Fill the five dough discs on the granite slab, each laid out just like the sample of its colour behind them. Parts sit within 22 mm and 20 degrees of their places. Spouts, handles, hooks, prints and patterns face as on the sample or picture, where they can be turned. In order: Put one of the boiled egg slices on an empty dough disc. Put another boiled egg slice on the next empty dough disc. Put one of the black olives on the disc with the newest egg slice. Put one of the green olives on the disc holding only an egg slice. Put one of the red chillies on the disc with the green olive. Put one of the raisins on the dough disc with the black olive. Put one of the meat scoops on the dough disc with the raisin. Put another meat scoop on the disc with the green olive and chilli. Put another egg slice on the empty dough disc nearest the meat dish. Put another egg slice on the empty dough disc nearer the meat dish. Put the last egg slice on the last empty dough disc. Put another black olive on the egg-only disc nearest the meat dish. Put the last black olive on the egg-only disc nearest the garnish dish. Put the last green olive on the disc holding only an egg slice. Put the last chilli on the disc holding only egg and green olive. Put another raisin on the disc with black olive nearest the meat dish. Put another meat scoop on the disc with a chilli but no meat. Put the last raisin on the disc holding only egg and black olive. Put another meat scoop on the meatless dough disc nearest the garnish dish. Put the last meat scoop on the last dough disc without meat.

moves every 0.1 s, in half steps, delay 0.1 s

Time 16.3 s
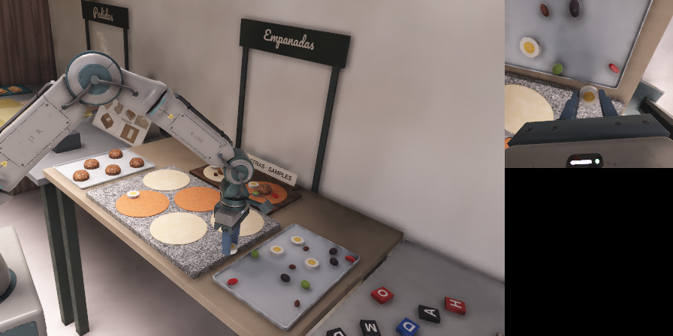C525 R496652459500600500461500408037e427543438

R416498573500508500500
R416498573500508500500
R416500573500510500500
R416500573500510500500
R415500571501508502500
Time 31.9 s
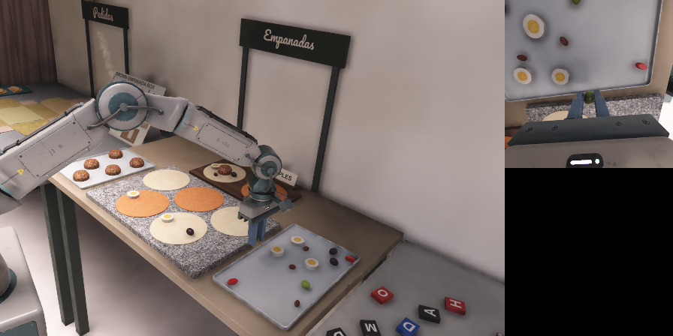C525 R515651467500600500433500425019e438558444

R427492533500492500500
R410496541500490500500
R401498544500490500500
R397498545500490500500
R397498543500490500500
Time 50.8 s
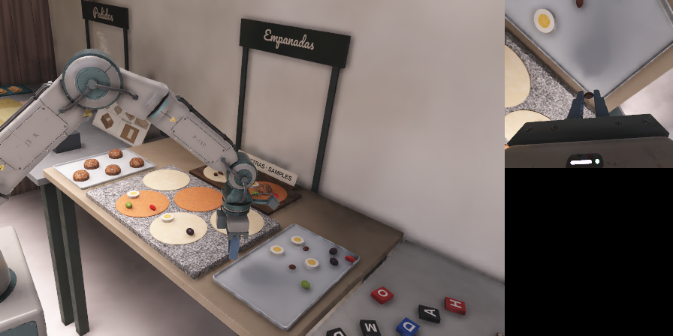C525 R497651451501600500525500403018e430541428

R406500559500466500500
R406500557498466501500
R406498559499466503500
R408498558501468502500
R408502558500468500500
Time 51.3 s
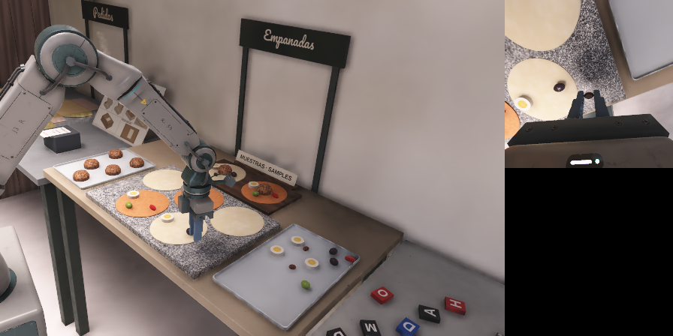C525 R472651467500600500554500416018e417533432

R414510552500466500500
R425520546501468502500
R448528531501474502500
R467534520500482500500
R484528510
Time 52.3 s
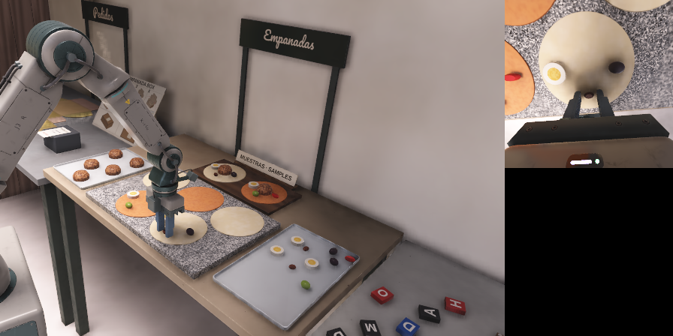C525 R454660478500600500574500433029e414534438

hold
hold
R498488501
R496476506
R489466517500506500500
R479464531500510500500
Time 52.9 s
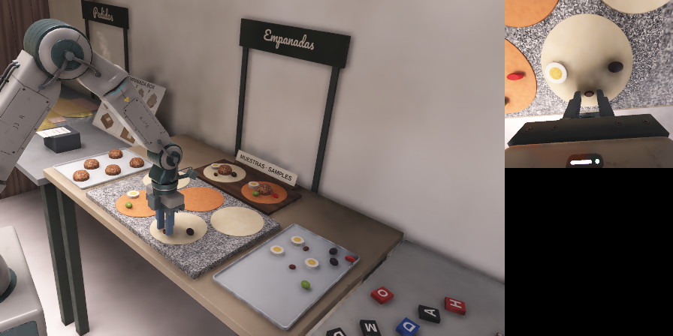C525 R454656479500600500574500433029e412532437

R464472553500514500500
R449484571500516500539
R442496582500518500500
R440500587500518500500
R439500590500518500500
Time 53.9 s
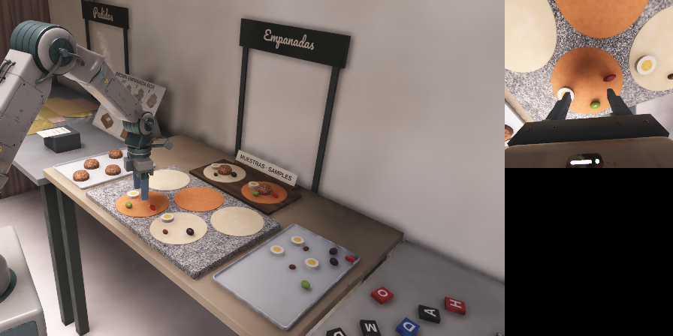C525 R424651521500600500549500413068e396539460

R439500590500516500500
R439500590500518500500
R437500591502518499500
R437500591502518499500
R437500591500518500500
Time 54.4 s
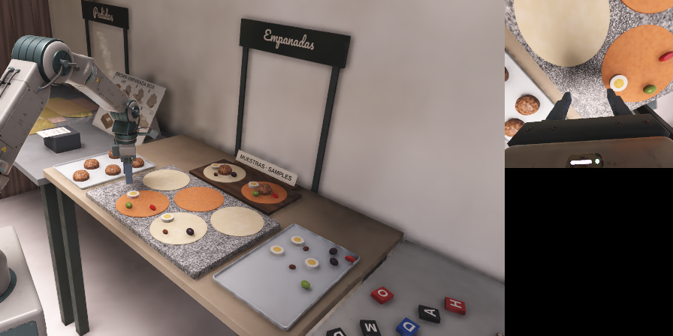C525 R407651545500600500534500406068e387549474

R439502590500518500500
R440502587502518499500
R442502582503516501500
R450502569503516501500
R464504553500514500500
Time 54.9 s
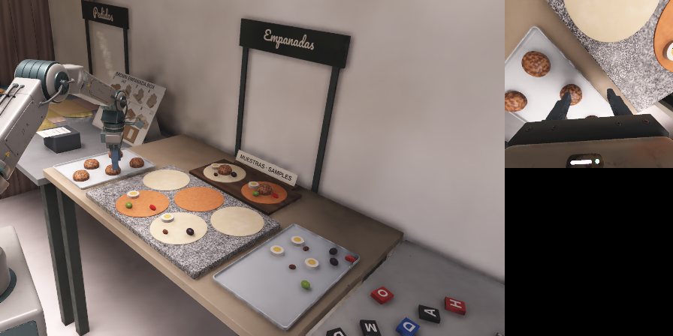C525 R391651568500600500518500402068e379567487

R478502533500510500500
R491502516
R498500505
hold
hold
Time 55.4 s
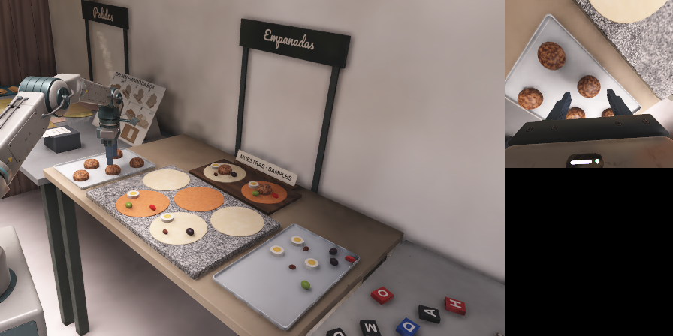C525 R386652575500600500512500401068e377573490

hold
hold
hold
R501508497
R501520497
R501532497
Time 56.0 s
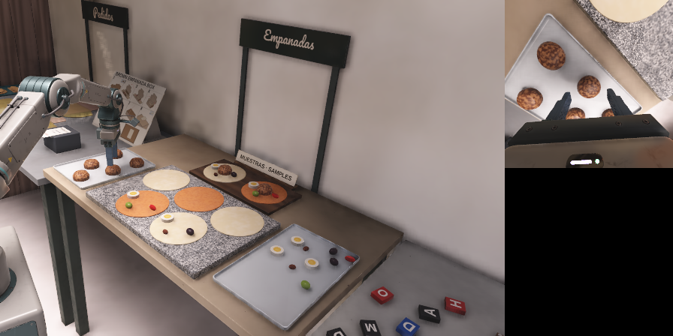C525 R386654574500600500512500401068e377573490

R499538498500500500497
R499536498500500500496
R500530500502500499497
R500522500
R500512500
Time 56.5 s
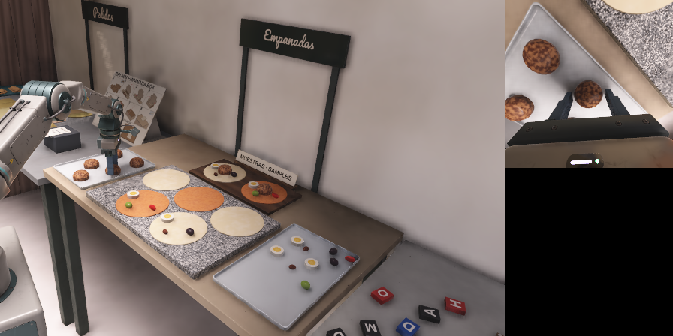C525 R386663574500600500512500401062e377576491

hold
hold
R500498500500500500497
hold
R501500497500500500497
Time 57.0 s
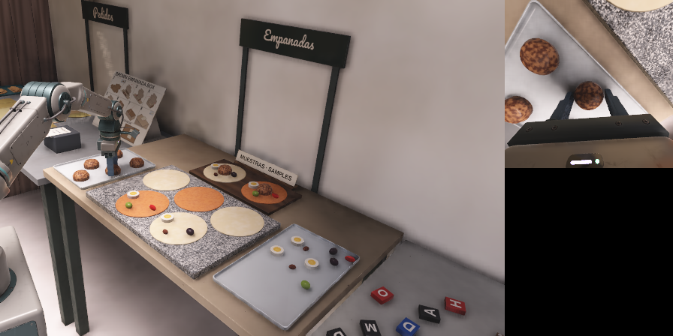C525 R386663574500600500512500401059e377577492

hold
R500500500500500500497
hold
R500498500
R500492500
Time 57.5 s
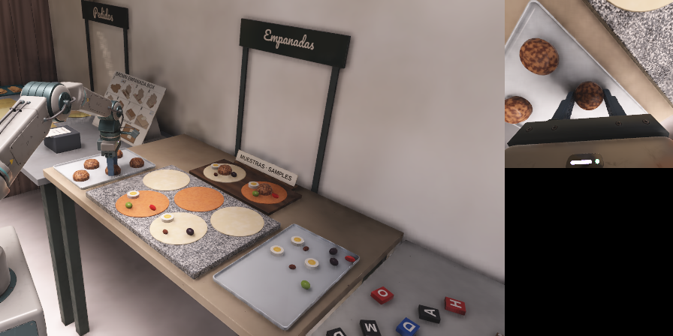C525 R386663574500600500512500401054e377577492

R500482500500500500497
R500468500500500500496
R500458500500500500508
R502460499
R502470499
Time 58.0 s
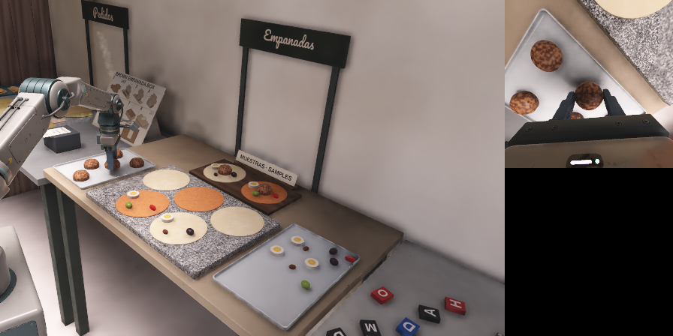C525 R386655574500600500512500401053e377573490

R500484500
hold
R500500500
hold
R501498497
R503494497
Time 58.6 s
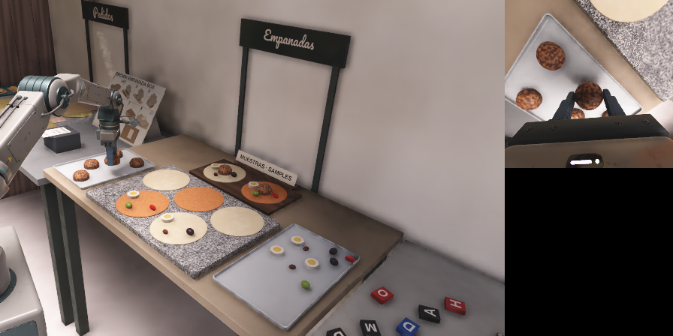C525 R386653574500600500512500401053e377572490

R507488491
R520484478
R533484461
R549490442
R560496430
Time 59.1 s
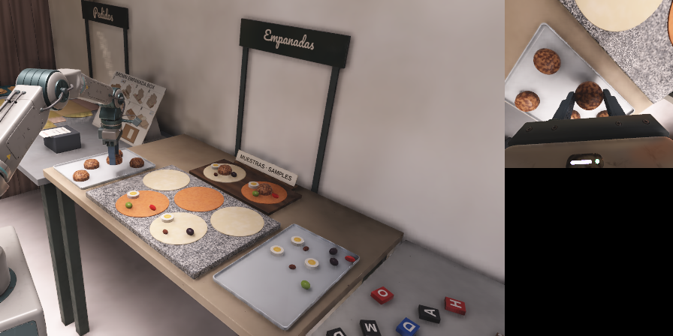C525 R392650568500600500512500401053e380562484

R568498423
R569498420
R568498418
R568498418
R568498418
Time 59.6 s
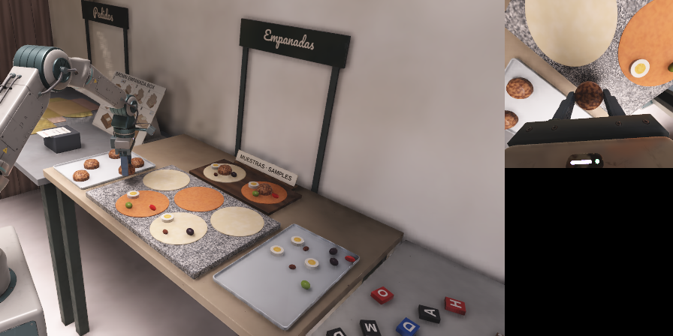C525 R410650547500600501512501401053e388548472

R571500419
R571500419
R569498420
R569498420
R568498418
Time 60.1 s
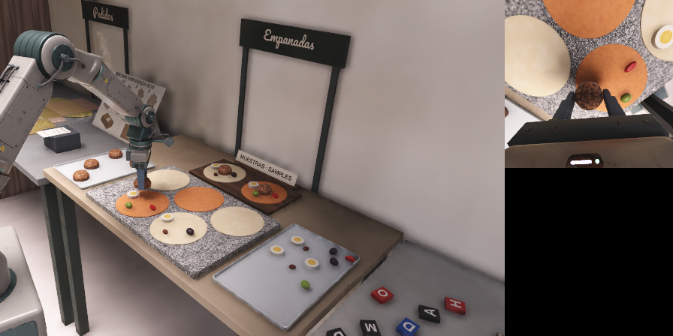C525 R429650525500600501512501401053e397540461

R568500418
R569498420
R569500420
R569500420
R568500423
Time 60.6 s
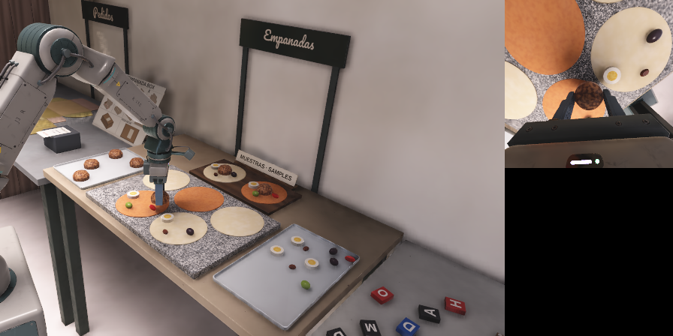C525 R448650503500600500512500401053e405536451

R564500428
R549510442
R535520456
R520530474498500501500
R510532488
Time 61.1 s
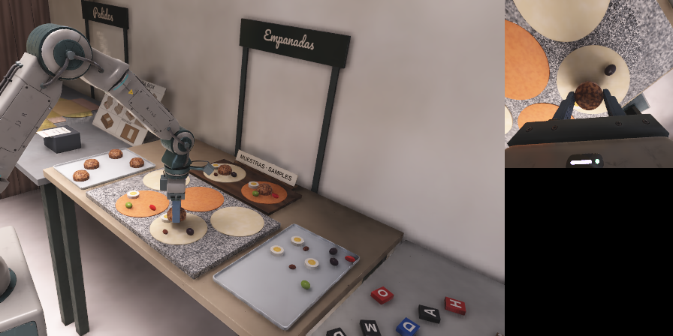C525 R462653488500600500512500401053e412537446

R503528497
R500518500
R500510500
R500506500500500500511
R500502500
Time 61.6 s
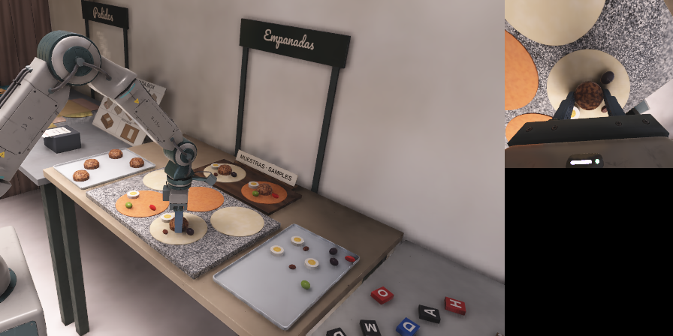C525 R462659487500600500512500401054e414539448

hold
hold
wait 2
R500488500
R500476500
R497462503
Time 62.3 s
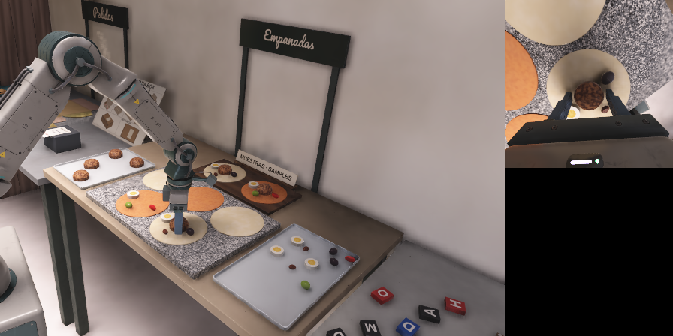C525 R462657487500600500512500401064e413538447

R490456508
R473462518500498500500
R456476531500494500500
R437490548500494500500
R423498557500494500504
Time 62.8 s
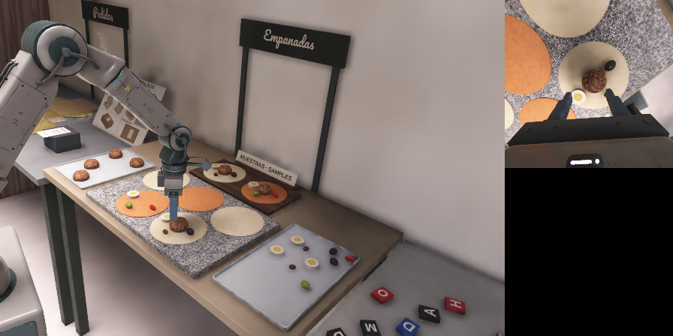C525 R455649492500600500515500401064e406534446

R414500563500494500500
R410500564500494500500
R410500564500494500500
R410500564500494500500
R413500565501494502500
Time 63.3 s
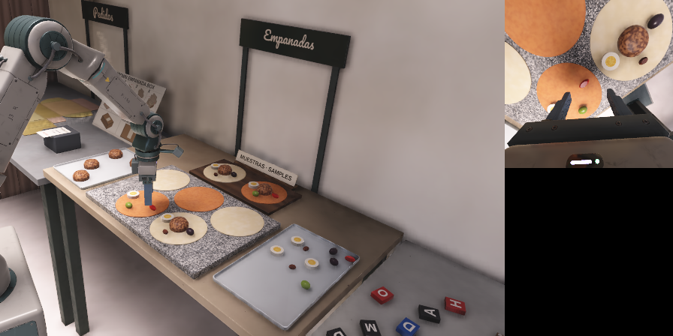C525 R432649509500600500520500402068e395534453

R413500565501494502500
R411500566500492500500
R410500564500492500500
R410500564502494499500
R412500563502494499500
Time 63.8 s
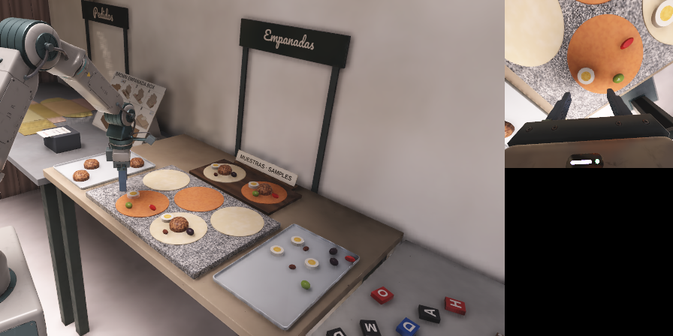C525 R407649527500600500526500404068e385537461

R410500564500494500500
R411500566500494500500
R412500563501494502500
R412502563501494502500
R414506563500494500500
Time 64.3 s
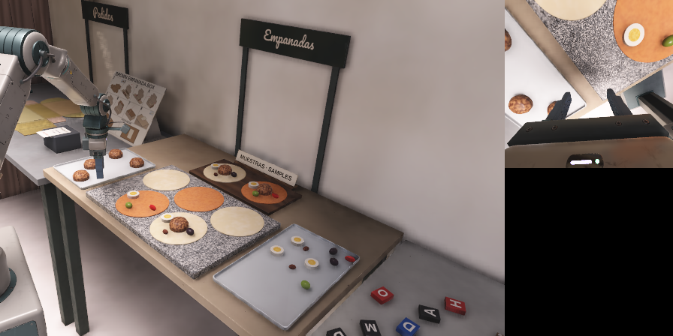C525 R383648544500600500532500405068e375545471

R417510559500494500500
R431512550502494499500
R450512537502494499500
R470510523
R485506512501498502500
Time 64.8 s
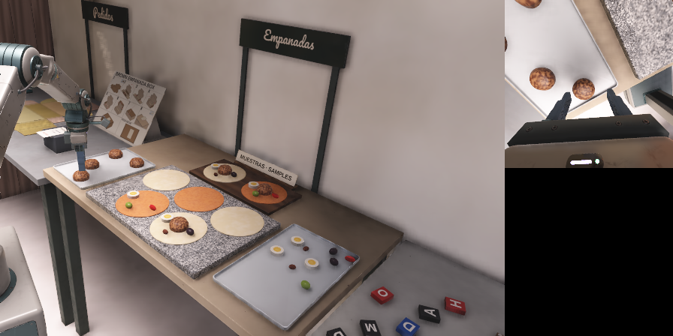C525 R365651557501600500537500407068e368554479

hold
hold
hold
R500508500
R500520500
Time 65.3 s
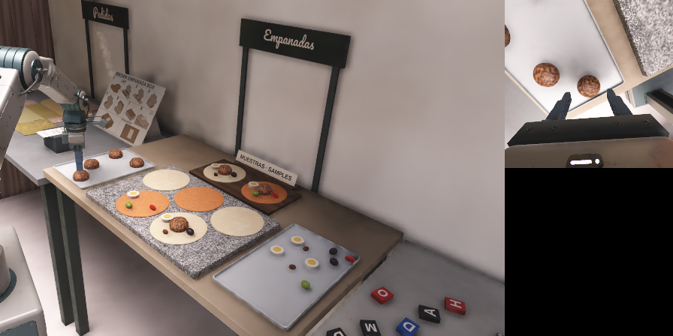C525 R364652558500600500537500407068e368555480

R500534500
R500538500500500500497
R501536497500500500496
R501532497
R500522500500500500497
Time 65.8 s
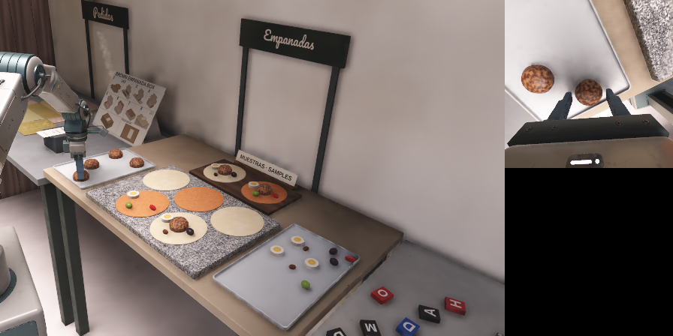C525 R364662558500600500537500407064e368559483

R500512500
R500504500
hold
R500500500500500500497
R500500500500500500496
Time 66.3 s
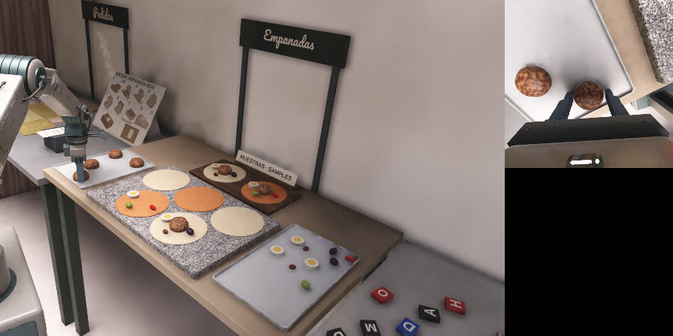C525 R364663558500600500537500407058e368560483

hold
R500498500502500499497
hold
R499500498500500500497
R501500497
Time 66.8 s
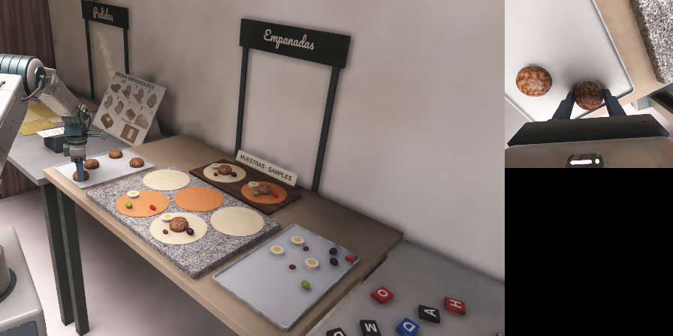C525 R364663558500600500537500407054e367559483

hold
R500498500
R500492500
R500482500
R500468500
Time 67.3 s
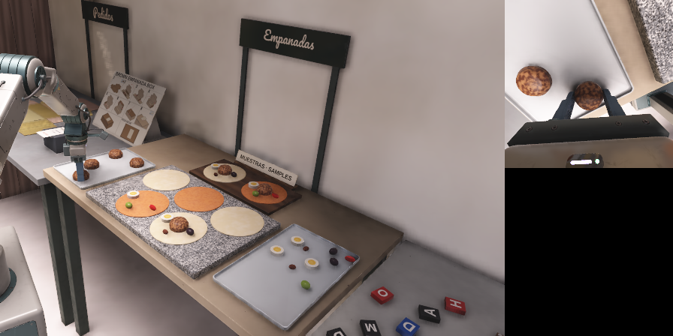C525 R364662558500600500537500407053e367559483

R500458500
R500460500
R500470500
R500484500
hold
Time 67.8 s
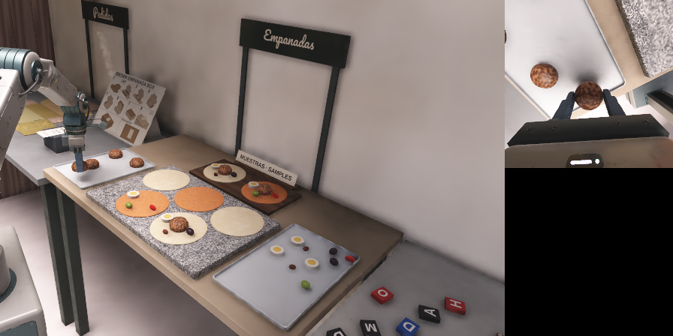C525 R364653558500600500537500407053e368555480

hold
hold
R505492496
R513486493500502500500
R529484481500504500500
R548488468500508500500
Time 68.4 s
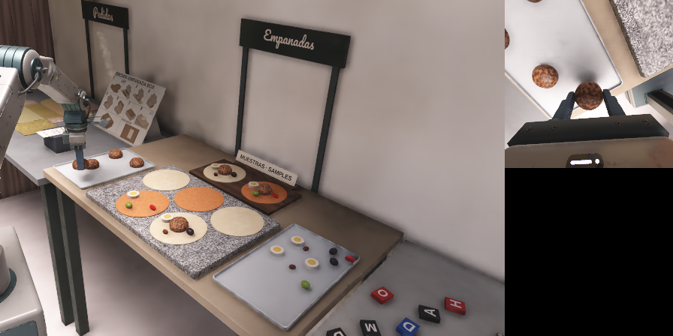C525 R367651556500600500536500407053e369553478

R571490455500510500500
R587496446500510500500
R594500441500510500500
R595500439500510500500
R595498439498510501500
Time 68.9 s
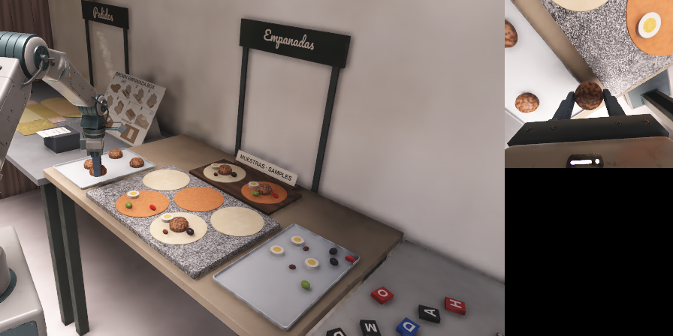C525 R389650542500600501527501404053e379543470

R597498438498510501500
R597498438500510500500
R595498439500510500500
R594500441499510498500
R590502442499510498500
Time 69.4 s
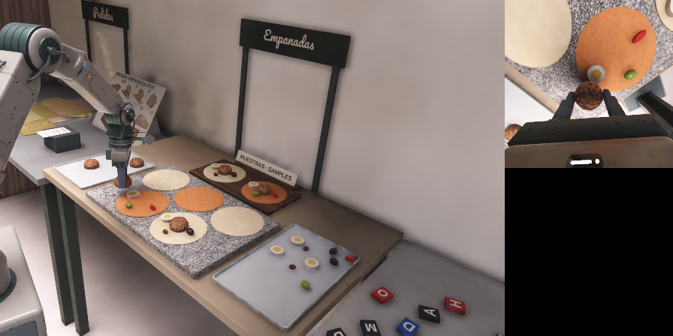C525 R415650526500600500518500402053e390538461

R574508452500508500500
R559516462500508500500
R534528477
R516534490
R505530496
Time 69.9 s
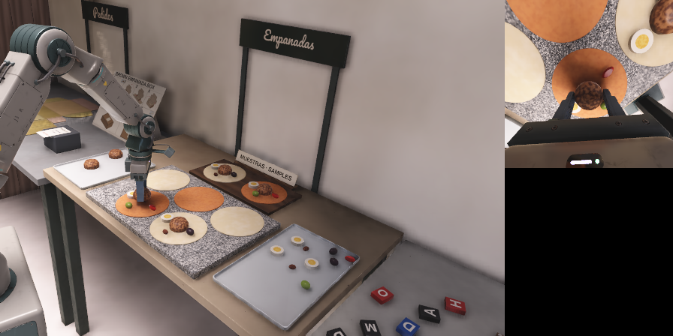C525 R428656517500600500512500401053e396539460

R501522497
R500510500
R498504501500502500511
hold
R500502500500500500500
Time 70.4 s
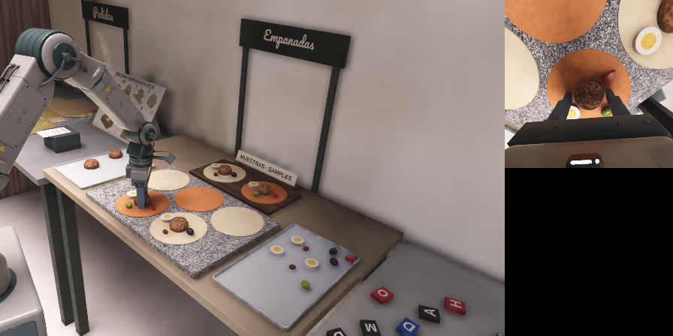C525 R428659517500600500512500401064e397541461

hold
hold
hold
R500486500
R500470500
R499452498
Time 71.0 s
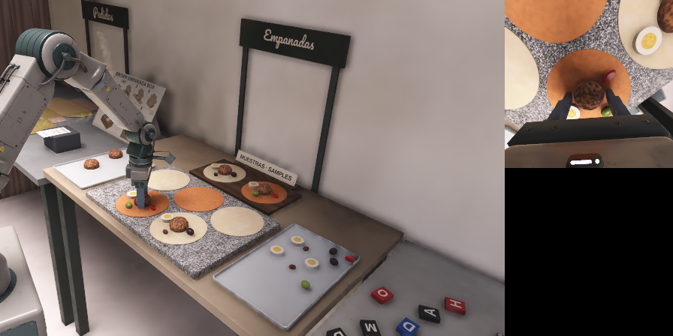C525 R429657517500600500512500401064e396539460

R500442500
R500440500
R500448500
R500468500
R502488499
